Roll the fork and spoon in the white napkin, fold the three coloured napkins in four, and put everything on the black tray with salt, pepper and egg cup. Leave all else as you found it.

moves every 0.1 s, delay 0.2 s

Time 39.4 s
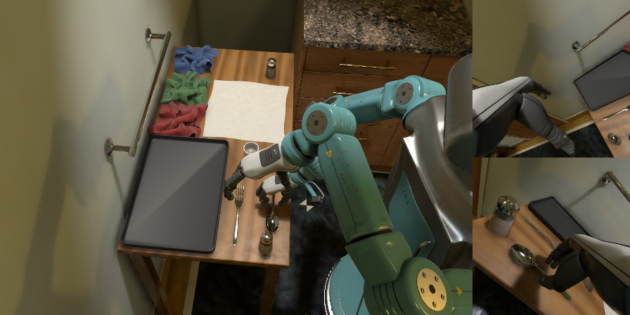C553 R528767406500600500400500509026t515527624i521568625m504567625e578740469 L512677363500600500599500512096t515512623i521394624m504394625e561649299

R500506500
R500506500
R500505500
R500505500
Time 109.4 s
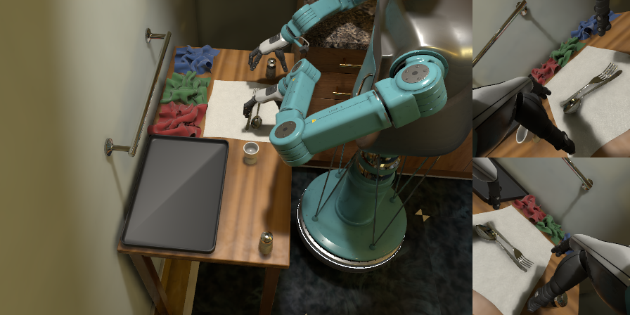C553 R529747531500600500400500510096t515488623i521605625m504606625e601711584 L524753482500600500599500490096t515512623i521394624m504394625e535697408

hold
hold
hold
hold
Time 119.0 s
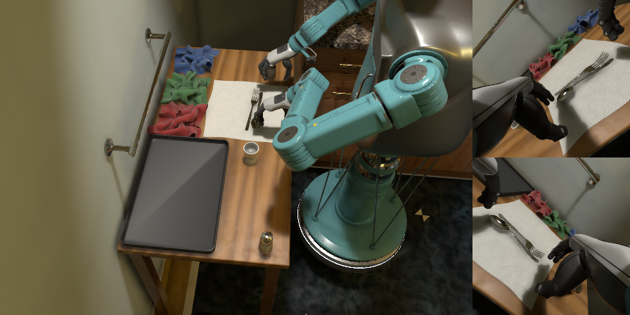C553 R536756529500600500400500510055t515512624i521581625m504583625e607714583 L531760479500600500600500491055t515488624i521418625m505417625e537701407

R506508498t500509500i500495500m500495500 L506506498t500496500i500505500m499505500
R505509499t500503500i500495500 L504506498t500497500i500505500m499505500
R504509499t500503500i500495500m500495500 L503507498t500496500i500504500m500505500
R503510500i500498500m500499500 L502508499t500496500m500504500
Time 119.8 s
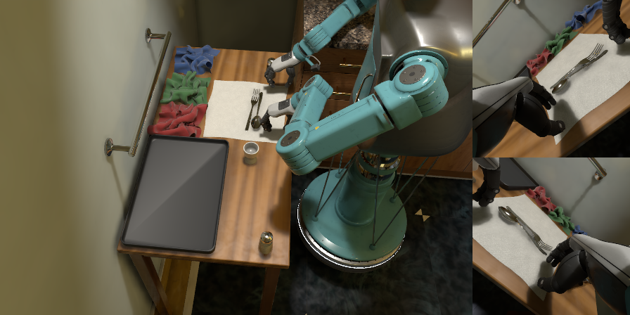C553 R540764528500600500400500510035t515522625i521572625m504572625e611715583 L535766478500600500600500491036t515480624i521429625m504427625e540704406

R503510500t500499500i500501500 L502508499t500499500i500499500
R503510500 L502507500
R503509499 L502507500
R502507500 L501505499
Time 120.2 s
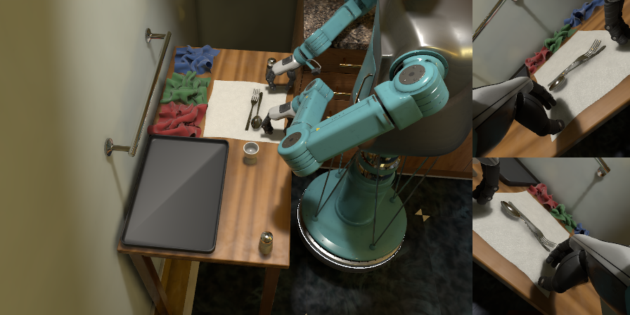C553 R541768528500600500400500510032t515523624i521570625m504571625e612715582 L536768478500600500600500491034t515478624i521430625m504429625e541706406

R501504500 L501503499
hold
hold
hold
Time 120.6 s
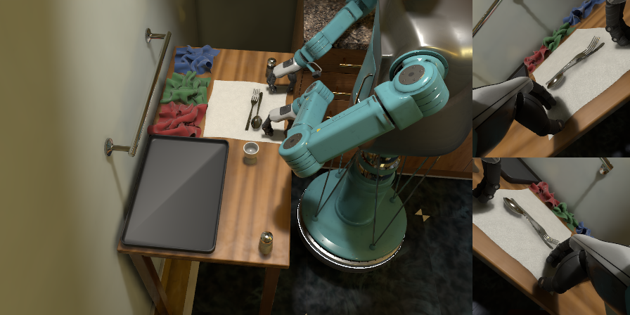C553 R542770527500600500400500510033t515523624i521571625m504571625e613716582 L536770478500600500600500491034t515478624i521429625m504429625e541707406

R500502500 L500502500
R500505500 L500505500
R500506500 L500506500
R500505500 L500504500
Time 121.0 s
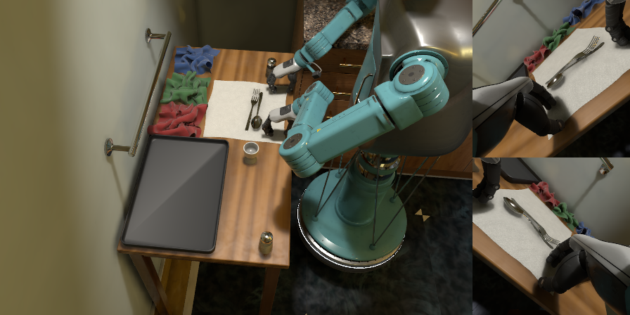C553 R542771527500600500400500510033t515523624i521571625m504571625e613716582 L536771478500600500600500491034t515478624i521429625m504429625e542707406

R500504500 L500504500
hold
R500503500 L500503500499500500500i501499500
hold
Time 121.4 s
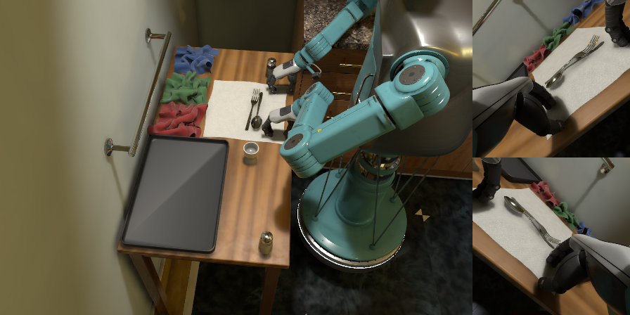C553 R542771527500600500400500510034t515522624i521571625m504571625e614716581 L536771478500600500600500491034t515478624i521430625m504429625e542707406

Rt500502500 Lt500498500i500501500
R499502501t501507499i500497500m500498500 L499502499t501493499i500505500m500502500
R498502501t501512498i500493499m500497499 L498502499t501487497i499508498m500504499
R497502501t502519495i500489497m500494498 L497502500t502480495i499512497m500507498
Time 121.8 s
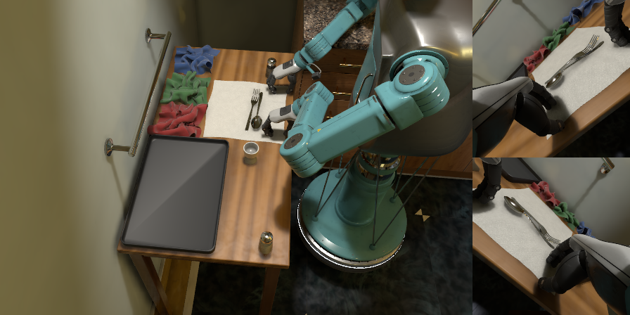C553 R542771527500600500400500510032t515523624i521570625m504571625e613716581 L536771478500600500600500491032t515477624i521430625m504429625e542707407

Ri500490498m500494499 L498502500t502483495i499512497m500507498
R498502500t501513496i500491498m500494499 L498501500t501488497m500505499
Ri499494499m500495500 L498501500i500506499m500504500
R498502500t500506499i499495499m500496500 L497502500t500496499i500504499m500504500
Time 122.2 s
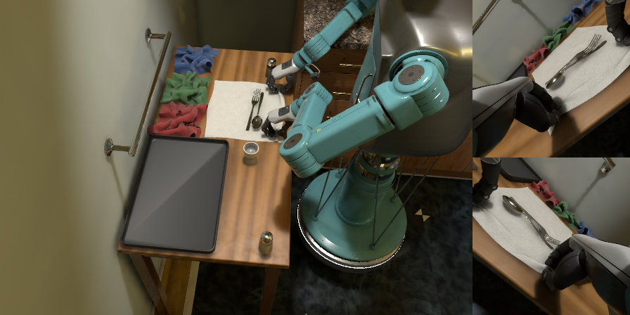C553 R541772527500600500400500510007t517540620i521560623m505564623e613717581 L535772478500600499600500491004t517458619i520443622m504436623e542707407

R498502501t500505499i500495499m500497500 L497502500t500496499i500505499m500504500
R497502501t500506499i500494499m500497500 L498502500t500495499m500503500
R497502501t501507498i500493498m500497500 L497502500t500494499i500505499m500503500
R496503501t501509497m500497499 L496502500t501493498i500506499m500503500
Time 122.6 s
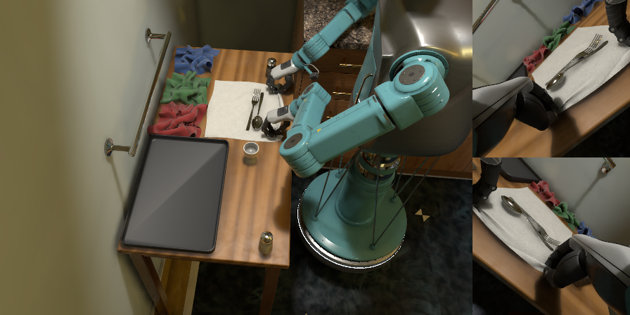C553 R540772527500600500400500510000t516543620i521557623m505559623e613717581 L534772478499600500600501491000t517456619i520446622m504441623e542707407

R495503501t501510497i500492498m500496500 L495502500m500503500
R495503501 L495503500t502491497i500507498m500503500
R497503501t501510496m500498500 L496503499m500503500
R498503501t501512495i499491497m500497499 Lt502490496i500507497
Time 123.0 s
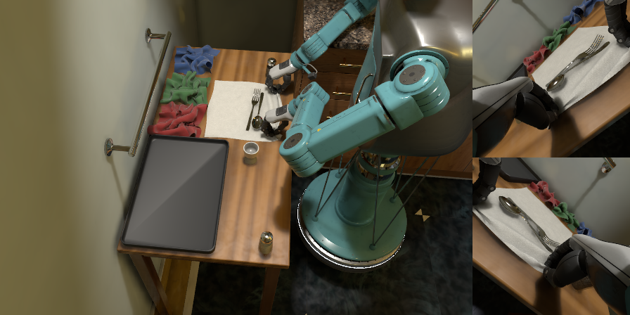C553 R538772527500600500400500510000t516543621i521555623m505556623e612717581 L533772478499600500600500491000t515456621i520447623m504444623e541707406

Rt501513495 L498502499t502489496m500502499
R500502501 Li499508497m500502499
Ri499491497
hold
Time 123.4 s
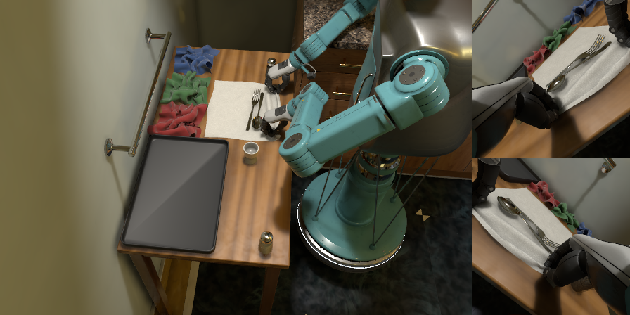C553 R538772528500600500400500510000t515542622i521554624m504554623e611717580 L532772478500600500600500491000t516455621i521447623m504446623e541706406

Rm500498499 Lm500502500
Rt502514494i499490496m500497499 Lt502489496i500509497
hold
hold
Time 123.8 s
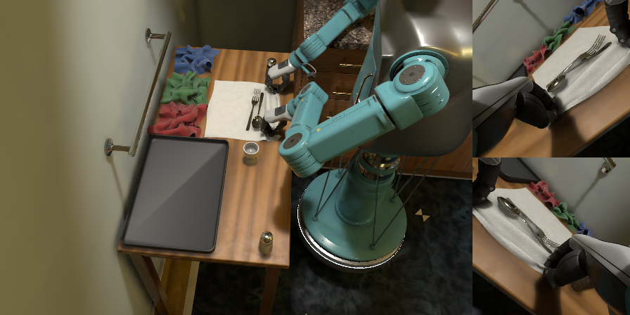C553 R538772528500600500400500510000t515542622i521554624m504554623e611717581 L532772478500600500600500491000t515455621i520447623m504447623e541706406

Lt502488495i499510496m500502499
hold
R500501501 L499502500
R499499501500500499500 L499500500500500499500
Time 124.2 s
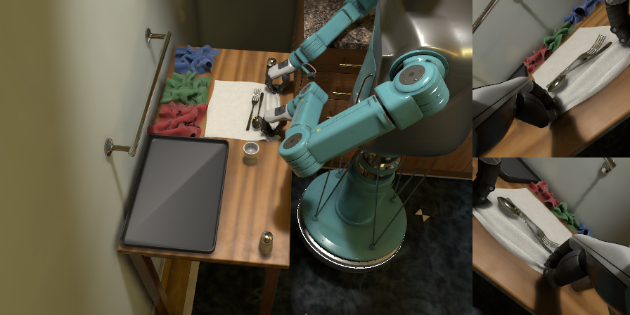C553 R538772527500600500400500510000t515542622i521554624m504553623e611717580 L532772478499600500600501491000t515455622i521448624m504448623e541706406

R499496501500500498500 L498496500500500498500
R498492500 L497492500500500498500t502488495
R498489500501500498500 L497490500500500498500
R497489500500500498500 L497489500499500498500
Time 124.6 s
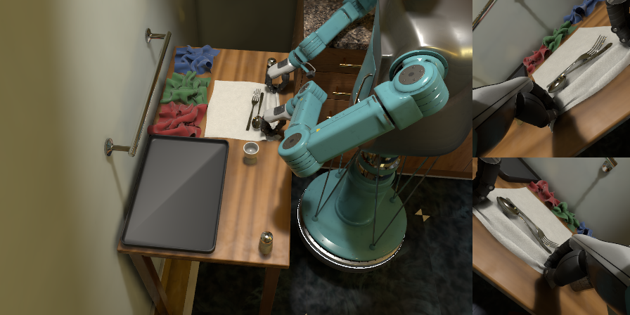C553 R538771528501600500400501510000t515542622i520554624m504553623e611717581 L532771478501600500600499491000t515454621i521447624m504449623e541706406

R495490501500500497500 L496490501499500497500
R495493501500500497500 L496492501500500497500t500504503i500502501m500500503
R498496500
L499499500t500502503i500503501m500501502
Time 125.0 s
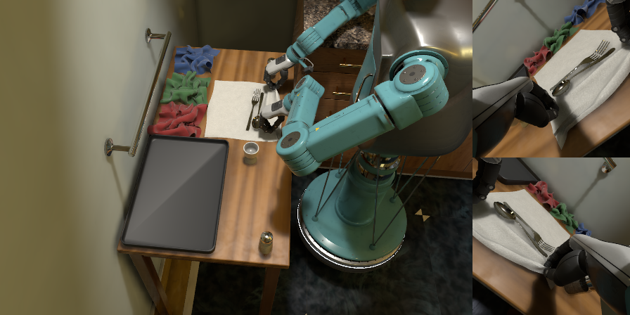C553 R536766528505600500401505510000t515542622i520554624m504553623e608716581 L530766478505600499599495491000t515454621i521447624m504448623e539704405

R500500500 Lt501496499i500505498m500501499
Lt502486495i499511496m501505498
R500500500 Lt502490496i499508497
Lt501495499i499505499m500502500
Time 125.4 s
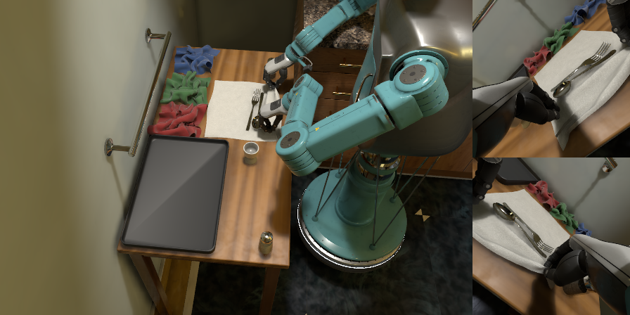C553 R536766528506600500401506510000t515542622i520555624m504553623e607716581 L530766478506600499599494491000t514457624i521448626m504449625e539703405

Lt501497499i500504498m500501499
Lt501500500i500501499m500499500
L501500500t500507500i500496499m500493500
L501500500500500501500t501504500i500495501m500497501
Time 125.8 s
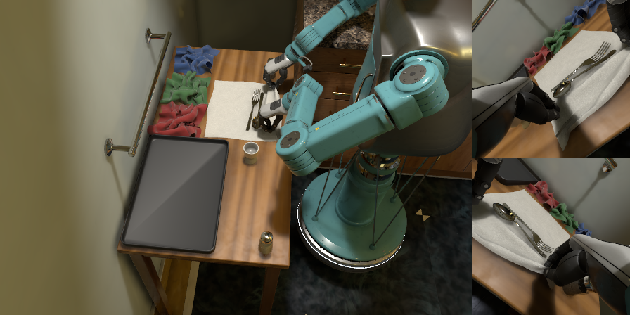C553 R536766528506600500401506510000t515542622i520554624m504553623e607716581 L530766478506600499599494491000t514458625i521450625m504450625e539703405

L502500500t501505499i500492500m500495500
L502501500500500501500t500502500i500495500m500498500
L502501499500500501500t500505500i500494500m500494500
L501500499500500502500t500502500i500497499m500497500
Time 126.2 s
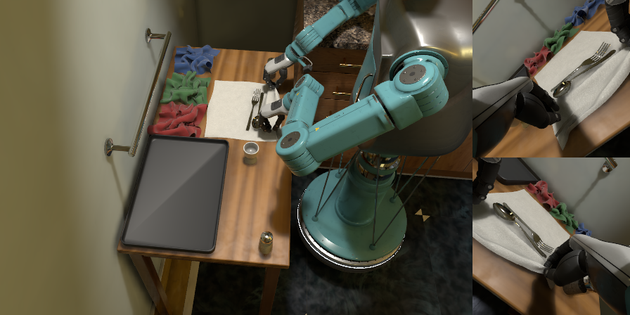C553 R536766528506600500401506510000t515542622i520555624m504553623e607716581 L530766478505600500599495491004t515463624i521444626m504445625e539703405

L501500500t500506500i500495500m500493500
L502500500500500501500t501503500i500497500m500497500
L502501500500500501500t501506500i500495500m500494500
Lt500502500i500497500m500498500
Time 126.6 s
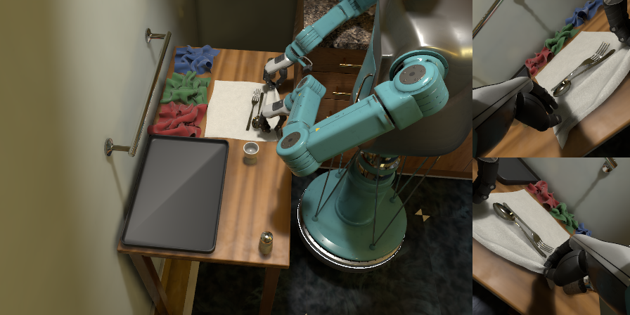C553 R536766528506600500401506510000t515542622i520554624m504553623e607716581 L531766478502600499600497491014t515468624i521439625m504439625e540704405

L501501500500500501500t500506500i500494500m500494500
L502501500500500502500t500502500i500497500m500497500
L502502500t500506500i500495500m500494500
L502504500t500507500i500493500m500493500
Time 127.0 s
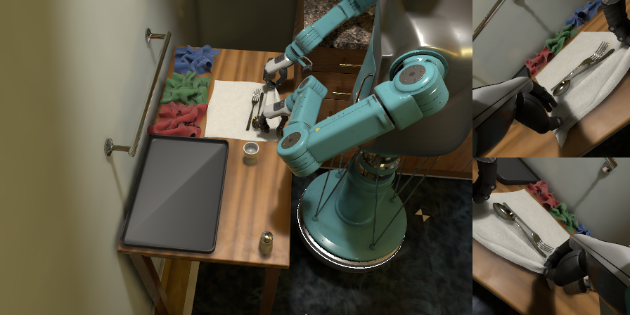C553 R536766528506600500401506510000t515542622i520554624m504553623e607716581 L531766478501600500600499491024t515472624i521433625m504434625e540704405

L501505500i500494500
L501506500
L501506500
L502505500
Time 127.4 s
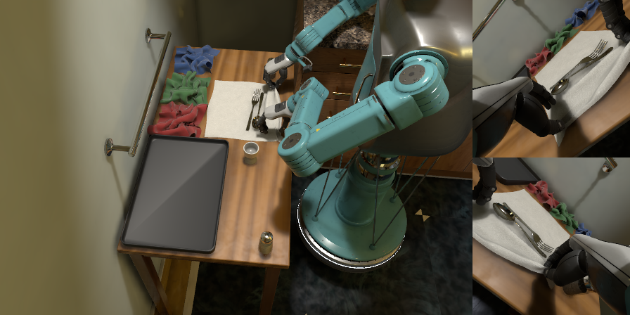C553 R536766528506600500401506510000t515542622i520555624m504553623e607716581 L532768478500600499600500491037t515479624i521427625m504427625e541705406

L501504500
L501503500
hold
hold
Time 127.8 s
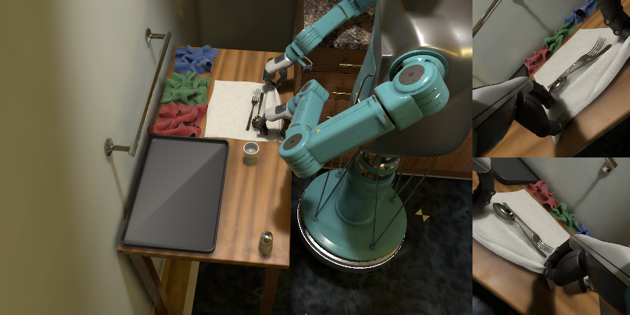C553 R536766528506600500401506510000t515542622i520555624m504553623e607716581 L533770478500600499600500491039t515480624i521426625m504426625e541706406

L500501499
L500503499
L500505500
L500505500
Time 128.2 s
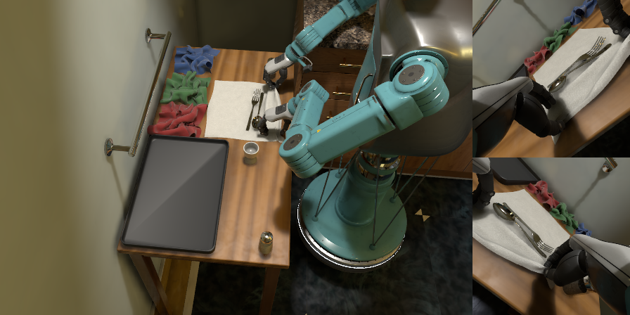C553 R536766528506600500401506510000t515542622i520555624m504553623e607716581 L533770478500600500600500491039t515480624i521426625m504426625e542707406

L500504500
L500504500
hold
L500503499
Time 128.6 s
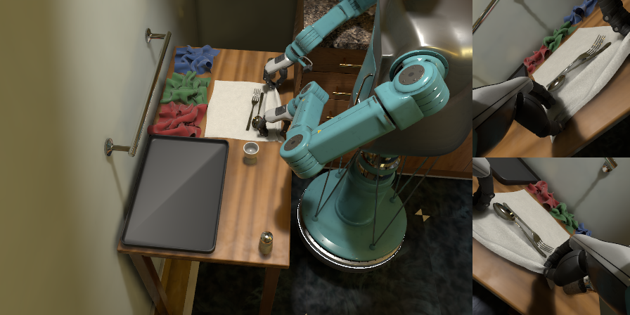C553 R536766528506600500401506510000t515542622i520555624m504553623e607716581 L533771478500600500600500491038t515480624i521427625m504426625e542707406

Lt501499500m500501500
L500502499t501496500i500501500
Lt501492499i500504500m500502500
L499502500t501485497i500509498m500504499
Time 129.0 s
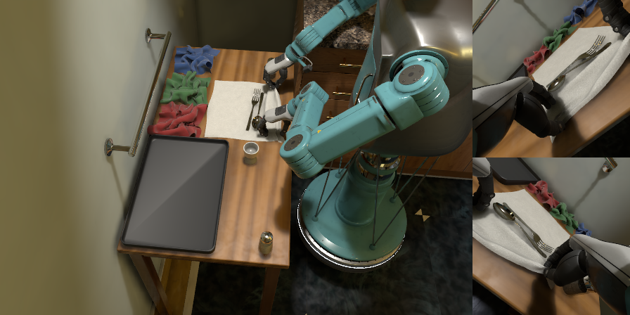C553 R536766528506600500401506510000t515542622i520555624m504553623e607716581 L533771478500600500600500491038t515480624i521427625m504427625e542707406

L498503500t502479495i500513497m500507498
Li500512497m500507498
L499501500t501489497i500508498m500505499
L499501500t500494499i499506499m500504500
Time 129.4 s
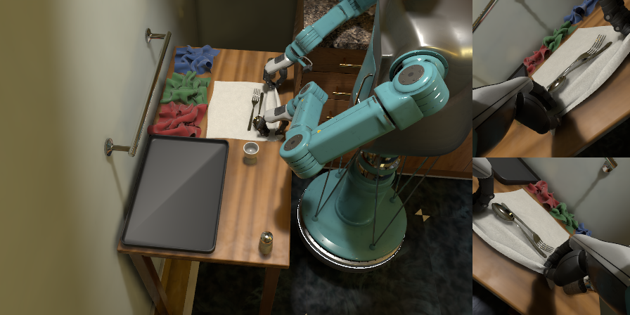C553 R536766528506600500401506510000t515542622i520555624m504553623e607716581 L532772478500600500600500491013t516463621i521437623m504433623e542707406

L498501500m500504500
L499502500t500497500i500504500
L499502500t500496499i500505499m500503500
L499502500m500503500
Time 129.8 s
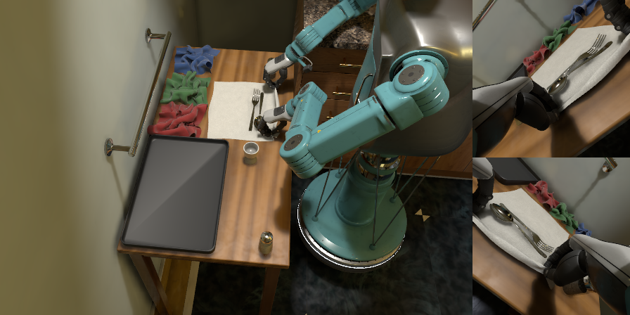C553 R536766528506600500401506510000t515542622i520555624m504553623e607716581 L531772478500600500600500491001t517457620i520442622m504438623e542707406

L498502500t500494498i500505499m500503500
Lt500492498i500506499m500503500
L497503499t500492497i500507498m500503500
L496503499t500491497i500508498m500503500
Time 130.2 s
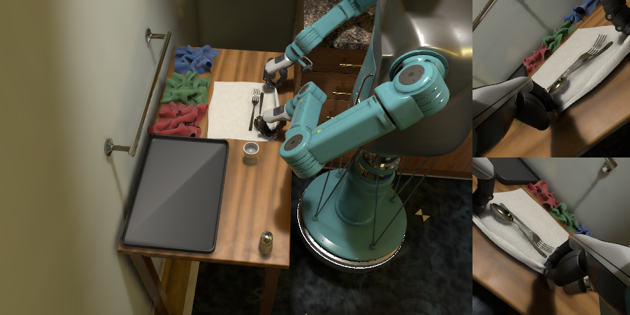C553 R536766528506600500401506510000t515542622i520555624m504553623e607716581 L531772478500600500600500491000t517457620i521443623m504441623e542707406

L496502499500500500500t501490497
Lt501490496
Lt501489496i499509497m500502500
Lt500488496
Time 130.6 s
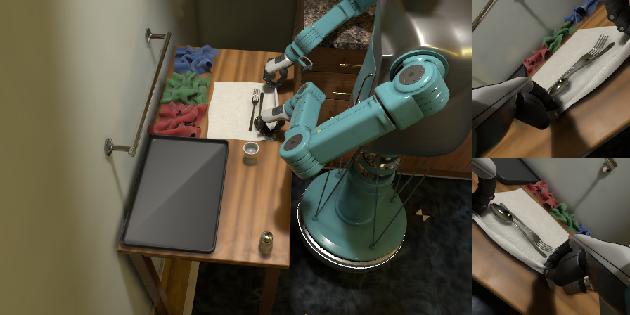C553 R536766528506600500401506510000t515542622i520555624m504553623e607716581 L530772478500600500600500490000t517457621i521444624m504444623e542707406

Li499510497
Lm500502499
Lt501487495i499511496
L499503499
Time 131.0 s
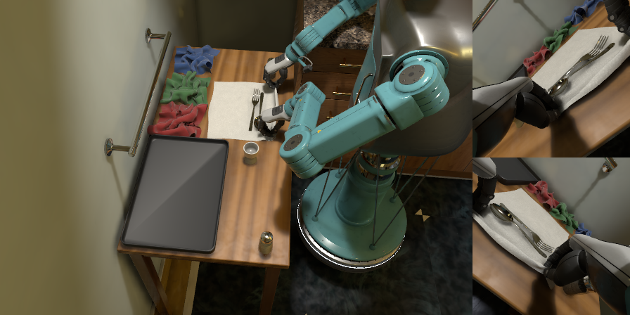C553 R536766528506600500401506510000t515542622i520555624m504553623e607716581 L530772478500600500600500490000t516457622i521443624m504446623e542707405

Li500512496m500502500
L499503499
hold
Lt501485494
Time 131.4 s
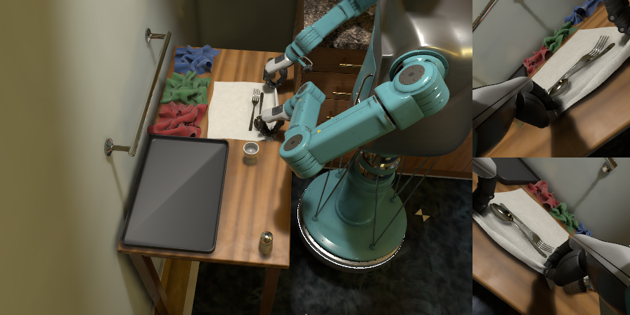C553 R536766528506600500401506510000t515542622i520555624m504553623e607716581 L530772478499600500600501491000t517457622i521444625m504447623e542707405

hold
L500503500m500501500
L500502500i498512495
R499500500 L499499500500500498500
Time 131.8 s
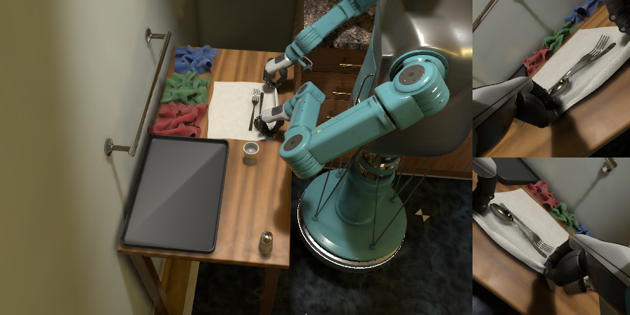C553 R536766528506600500401506510000t515542622i520555624m504553623e607716581 L530772478499600500600501491000t517457622i522444625m504448623e542707405

R499499500 L498496500m500501499
R499498500500500499500 L498492500499500498500t501485494
R498498499499500499500 L498490501499500498500i500513495
R497498500499500499500 L497490501499500497500
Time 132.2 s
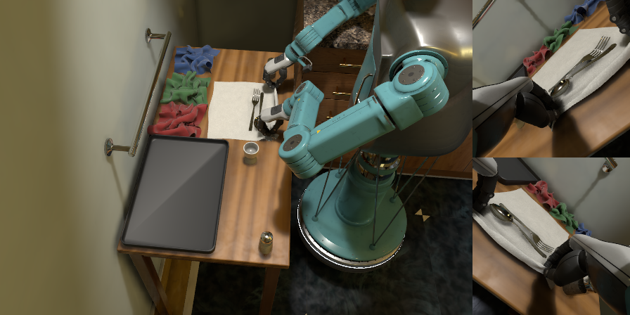C553 R536765528506600500401506510000t515542622i520555624m504553623e607716581 L530771478501600500600499491000t516457622i520444625m504448623e541706405

R496496500500500498500 L495491501500500496500
R495494500500500497500 L494491500500500496500
R494493500500500497500 L493492500499500495500m500502500
R493493501500500497500 L492493500499500495500
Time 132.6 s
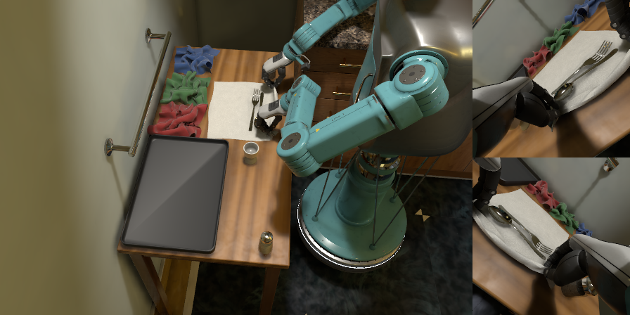C553 R535764528508600499401508510000t515542622i520555624m504553623e605715581 L528767479506600499599494491000t517456623i522444625m504448622e540704405

R492494501499500496500 L491493501500500495500
R491495501499500496500 L491494501500500495500t501485494
R491496501500500496500 L491495501499500495500i498514495
R490496501500500495500 L491497501499500495500
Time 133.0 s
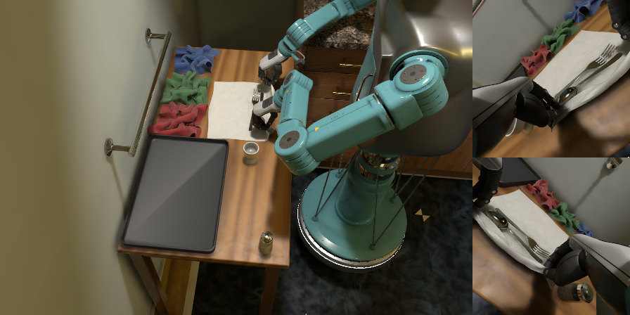C553 R532761528513599498401513510000t515543622i520555624m504553623e601715580 L525763479513599498599487491000t517456623i522444625m504449623e538702404

R489497501500500495500 L490497501500500495500e495492501
R489498501499500495500 L489498501500500495500t501484493m500502499
R489498501499500495500 L489498501500500495500i499515494
R490499501499500495500 L490499501500500495500
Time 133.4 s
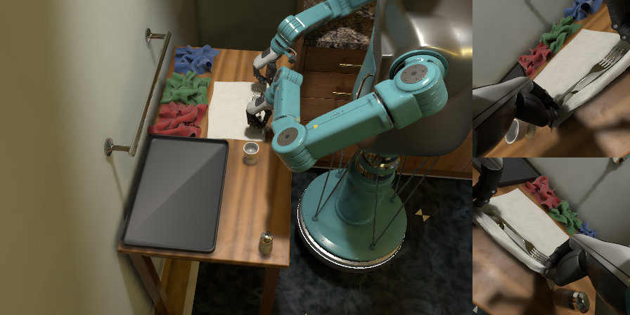C553 R528760528520598498402520509000t515543622i520555624m504553623e596714578 L521762479520598498597480491000t516457623i521444625m504449623e536699405

R489500501500500495500 L490499501500500495500
R490502501500500495500 L491501501500500495500
R490503501500500496500 L491502501499500495500
R490504501499500496500 L491503501499500496500
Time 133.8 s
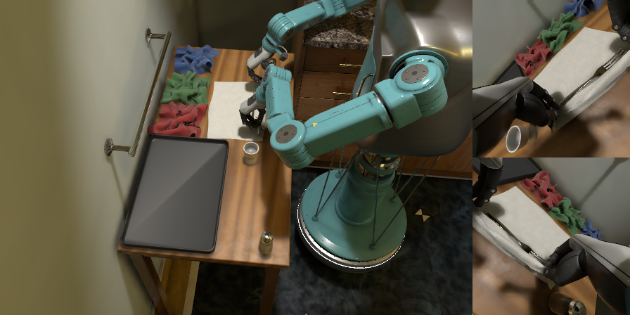C553 R523760529527596497404527509000t515543622i520555624m504553623e590713576 L517761480528596497596472491000t516457623i522444626m504449623e535697406

R489504501499500495500 L491503501500500496500
R490505501500500495500 L492504500500500495500
R491505500500500496500 L492505500500500495500
R492506500500500496500 L493505501500500496500
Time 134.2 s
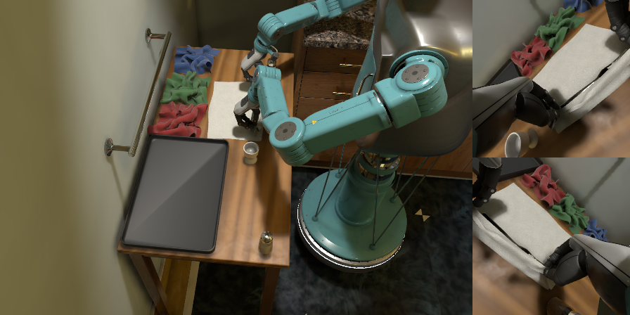C553 R520761529534594496407534509000t515543622i520555624m504553623e586712573 L514763480534594497594466491000t516457623i522444626m504449623e534697408

R493507501499500496500 L493506501499500496500
R494506501499500496500 L495506501499500496500
R495505501500500497500 L496504500500500497500
R497503500 L498502500
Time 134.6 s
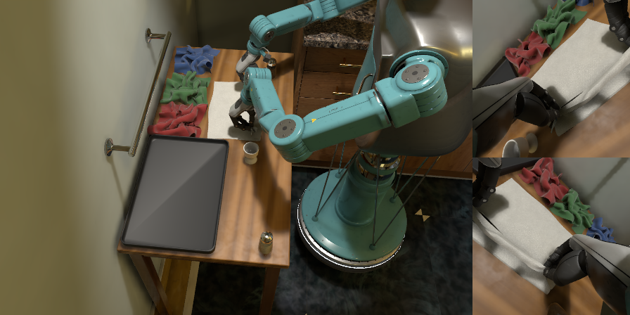C553 R517764530540592496409540509000t515543622i520555624m504553623e581712570 L511765480540591496591459491000t516457623i522444626m504449623e534697410

hold
L500500500
hold
hold
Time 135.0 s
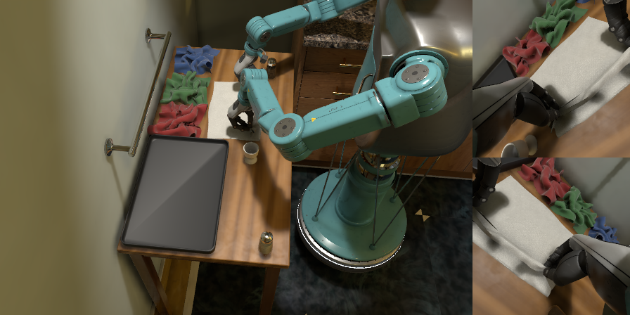C553 R516765530542591496410542509000t515543622i520555624m504553623e580711568 L511766480542591496590458491000t516457623i522444626m504449623e534697411

hold
hold
hold
hold
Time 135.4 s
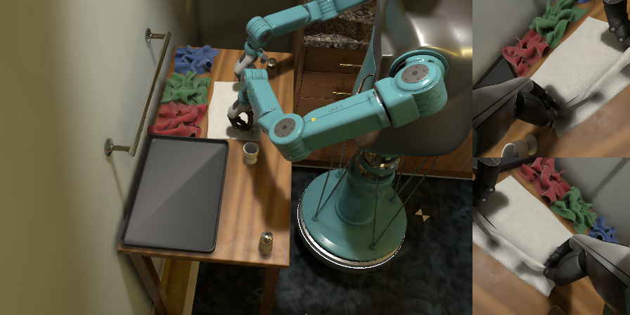C553 R516765530542591496410542509000t515543622i520555624m504553623e580711568 L511766480542591496590458491000t516457623i522444626m504449623e534697411

hold
hold
hold
hold
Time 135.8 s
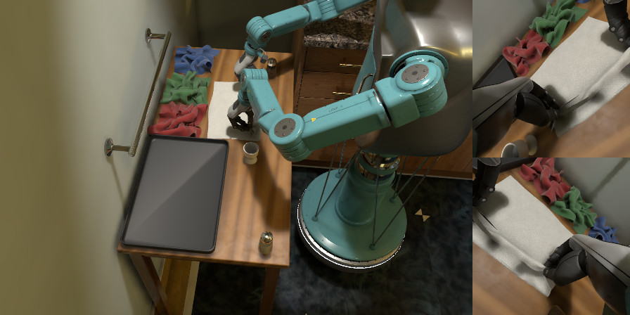C553 R516765530542591496410542509000t515543622i520555624m504553623e580711568 L511766480542591496590458491000t516457623i522444626m504449623e534697411

hold
hold
hold
hold
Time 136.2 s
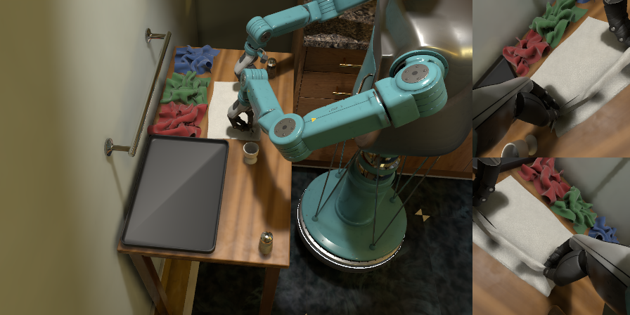C553 R516765530542591496410542509000t515543622i520555624m504553623e580711568 L511766480542591496590458491000t516457623i522444626m504449623e534697411

hold
hold
hold
hold
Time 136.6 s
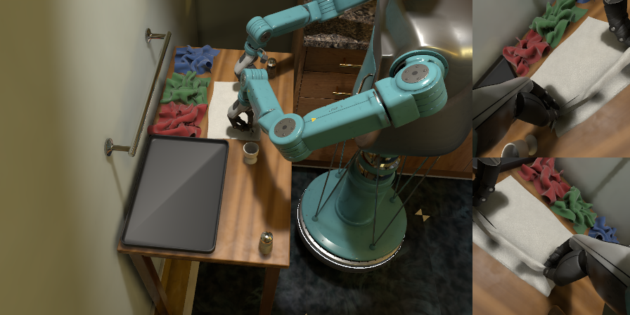C553 R516765530542591496410542509000t515543622i520555624m504553623e580711568 L511766480542591496590458491000t516457623i522444626m504449623e534697411

hold
hold
hold
hold
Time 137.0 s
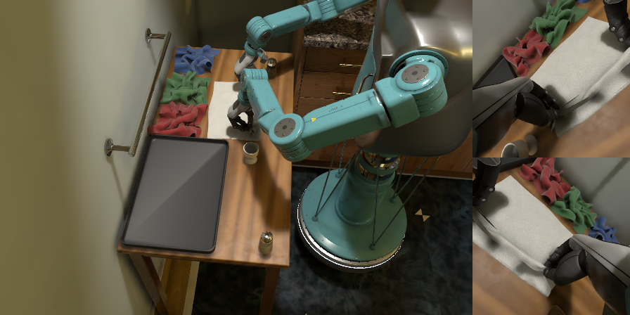C553 R516765530542591496410542509000t515543622i520555624m504553623e580711568 L511766480542591496590458491000t516457623i522444626m504449623e534697411

hold
hold
hold
hold
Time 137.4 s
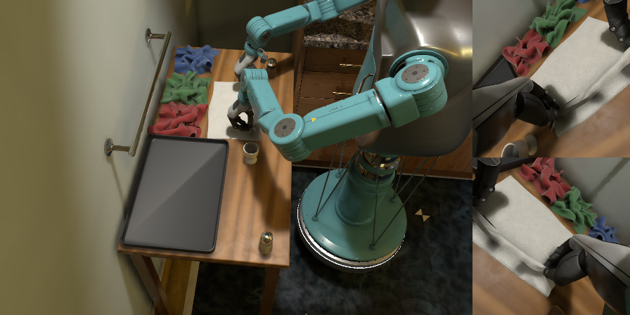C553 R516765530542591496410542509000t515543622i520555624m504553623e580711568 L511766480542591496590458491000t516457623i522444626m504449623e534697411

hold
hold
hold
hold
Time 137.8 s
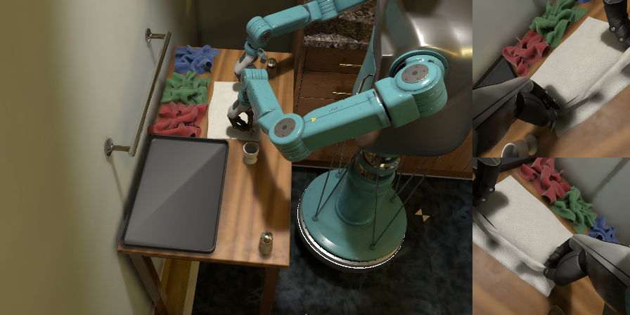C553 R516765530542591496410542509000t515543622i520555624m504553623e580711568 L511766480542591496590458491000t516457623i522444626m504449623e534697411

hold
hold
hold
hold
